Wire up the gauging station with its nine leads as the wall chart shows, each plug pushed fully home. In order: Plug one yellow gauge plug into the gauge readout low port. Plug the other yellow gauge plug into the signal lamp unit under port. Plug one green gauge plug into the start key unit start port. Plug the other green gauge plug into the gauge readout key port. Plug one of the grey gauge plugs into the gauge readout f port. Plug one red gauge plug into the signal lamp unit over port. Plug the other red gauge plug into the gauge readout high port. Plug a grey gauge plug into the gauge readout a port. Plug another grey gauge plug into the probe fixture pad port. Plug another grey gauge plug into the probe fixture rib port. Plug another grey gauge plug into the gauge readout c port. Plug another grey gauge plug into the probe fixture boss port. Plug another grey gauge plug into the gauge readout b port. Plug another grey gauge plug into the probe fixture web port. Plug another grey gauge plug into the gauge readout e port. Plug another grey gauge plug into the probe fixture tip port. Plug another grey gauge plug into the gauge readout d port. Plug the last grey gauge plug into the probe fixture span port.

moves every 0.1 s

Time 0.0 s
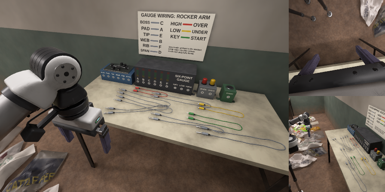C537 R462586306501600500404501527110e418568238 E517537

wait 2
R501500501
R504499501500500499500
R506497502501500498500e499504506
R509496503501499497500e499505509
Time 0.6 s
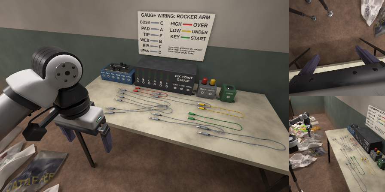C537 R463586307502600500404502527110e418569239 E517537

R511496504501499496500e499505510
R513495504501499495500e500505513
R516494505501499494500e499508516
R518493505500499493500e499508517
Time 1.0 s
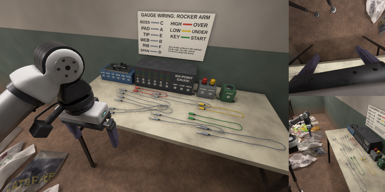C537 R468584309509600502404508525110e417571244 E517537

R520491504500499492500e500509520
R522490503500499491500e501509521
R524489503499499490500e502512526
R526488502499499490500e503514529
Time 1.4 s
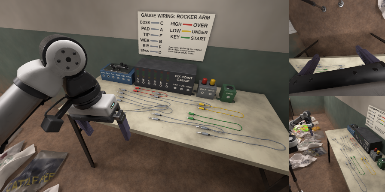C537 R477580310521598502405520524110e417575253 E517537

R527486501498500489500e504514530
R528485499497500488500e506512530
R528484497495500487500e507515532
R528483495494500487500e510517535
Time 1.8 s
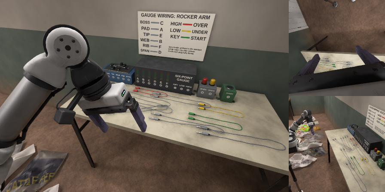C537 R489573310537593498410537522110e419581266 E517537

R527481493492501487500e512516536
R526480490490501486500e515518537
R524480488489502486500e518520538
R522479486487503487500e521521539
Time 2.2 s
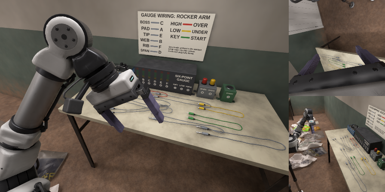C537 R500565306554583486419556517110e425588281 E517537

R519478484485504488500e524521539
R515478483484506489500e527521538
R511479482482507489500e530523536
R507479482480508491500e534524536
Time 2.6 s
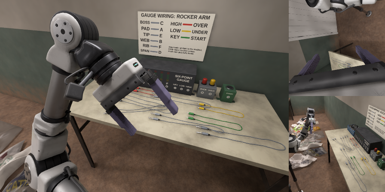C537 R507556300565567464431571508110e436597297 E517537

R502480483479510493500e538524535
R497481485478512494500e541524533
R492483487477513496500e543526529
R486485489476515499500e547525527
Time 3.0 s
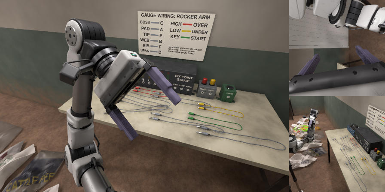C537 R506548293562546436437578495110e452607311 E517537

R479486490476516503500e547522523
R472487488478514508500e540517517
R465487485481512513500e529508512
R459488482485510517500e519501509
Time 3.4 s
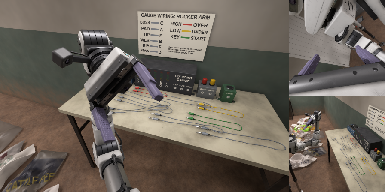C537 R495542288544527414428568484110e468614319 E517537

R456490480489508520500e513497508
R454493479492507522500e509494507
R453496480494507524500e508494506
R451500482496507525500e507495505
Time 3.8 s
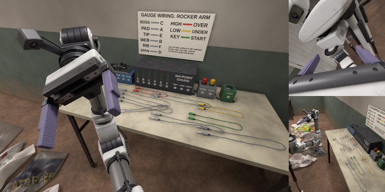C537 R476539280526525407410541486110e472612322 E517537

R450504484498507525500e509494506
R449508487501508525500e512494507
R450512493504511524500e525491512
R458513505506517518500e541490516
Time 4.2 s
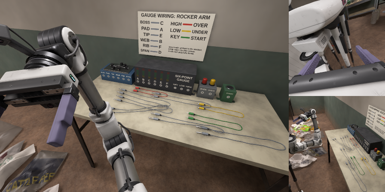C537 R458541275508529405401511495110e478609325 E517537

R473512517506521509500e554491517
R487511525504523501500e561490514
R493511528503523498500e562493509
R496512531503523497500e562493504
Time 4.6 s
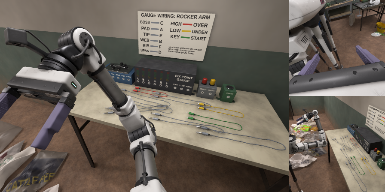C537 R448547284474536410404501528110e501606331 E517537

R498514535503523497500e563492500
R501517538502523497500e564492495
R505519540502522497500e563493490
R509520541503522496500e561492486
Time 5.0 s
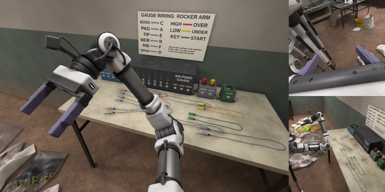C537 R448554299449540424418503557110e527603329 E517537

R513521542503522496500e558492482
R517523542503522496500e556493478
R521524543503522496500e554494474
R525526542503521496500e551495471
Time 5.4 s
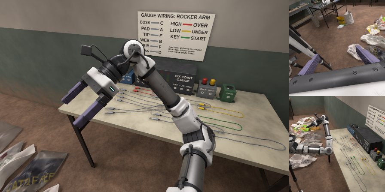C537 R453562314432545442437505577110e550600321 E517537

R529526541503520496500e549493468
R534527539502520496500e546493465
R538527537502520496500e543493462
R541528534502519495500e540492460
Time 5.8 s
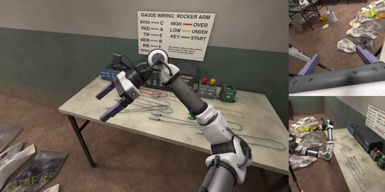C537 R468574333420551468466505594110e570598307 E517537

R543528530502518495500e536493459
R546529527502518495500e532495458
R548529524501517495500e529495457
R549528520501516495500e525493458
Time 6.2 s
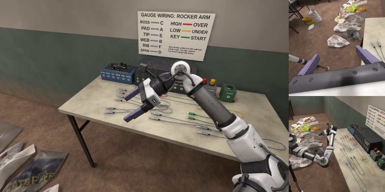C537 R487586344419557490491505599110e584596290 E517537

R550527516501516495500e522494457
R550527512501516495500e519495457
R550527508501515495500e516496457
R549526505500513495500e513495460
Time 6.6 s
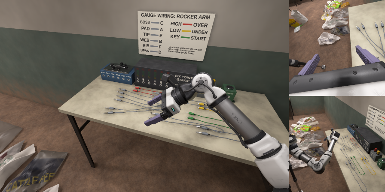C537 R507597350422562509514503599110e592594272 E517537

R548524502500513495500e511493460
R546524500500513496500e509494460
R545523497500512496500e506497463
R543522495499511496500e504495467
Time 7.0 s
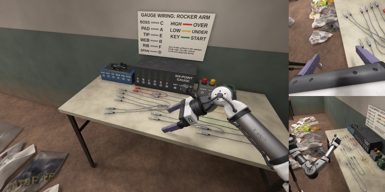C537 R527607350429567522532502595110e596592256 E517537

R540520493499510496500e503496467
R537519491499509497500e502495468
R534518490499508497500e500498472
R531517490499508497500e499498475
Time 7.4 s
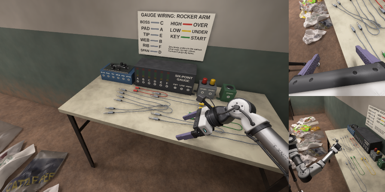C537 R542616347436570530544502590110e597591243 E517537

R528515490500507497500e499496474
R525514489500507497500
R523511489499506498500
R519510491499505498500
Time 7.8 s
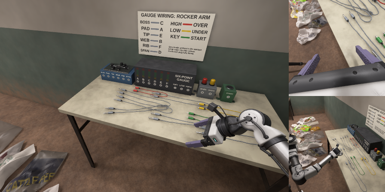C537 R552621343441572536552500585110e596590233 E517537

R516509492499504498500e498498488
R514508493499503499500e499494488
R511506494500503499500e498497490
R508505495e498501492
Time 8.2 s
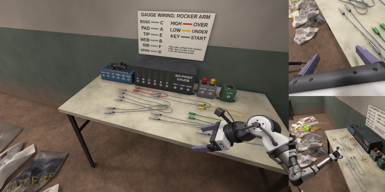C537 R559625340445574539558500582110e596589228 E517537

R505502497500501499500
hold
R501500500
hold
hold
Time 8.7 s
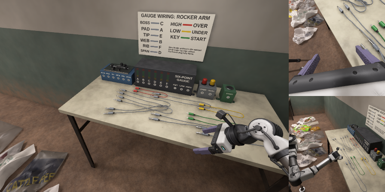C537 R561626339446574539558500581110e595590227 E517537

B501501499
B503504497
B505508495
B509514492
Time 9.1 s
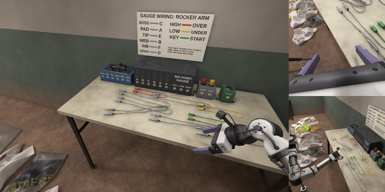C537 R560626339446574539558500581110e596590227 E517537

B512519488
B516523484
B518527482
B521531480
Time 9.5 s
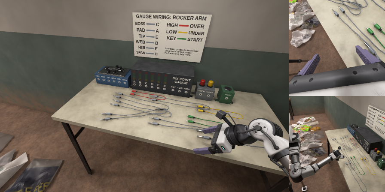C537 R560626339446574539558500581110e596590226 E517537

B523535477
B526537475
B527539474
B528541473
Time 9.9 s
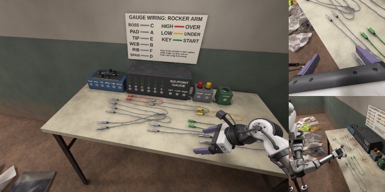C537 R560626339446574539558500581110e597590226 E517537

B529543471
B531545470
B531545470
B531544471
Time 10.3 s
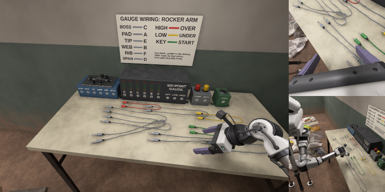C537 R561626339446574539558500581110e597590226 E517537

B530543471
B529542472
B527541473
B526538475
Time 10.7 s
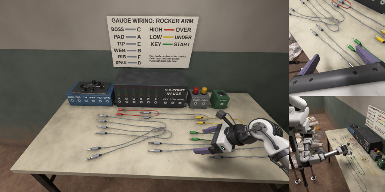C537 R560626339446574539558500581110e597590226 E517537

B524536476
B522532479
B519529481
B517524484
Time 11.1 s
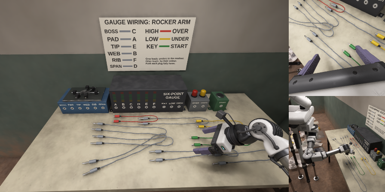C537 R560626339446574539558500581110e596590226 E517537

B514520486
B510516490
B507511493
B504506496
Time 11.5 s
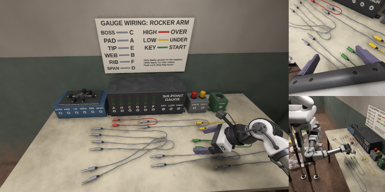C537 R561626339446574539558500581110e596590227 E517537

hold
hold
hold
hold
hold
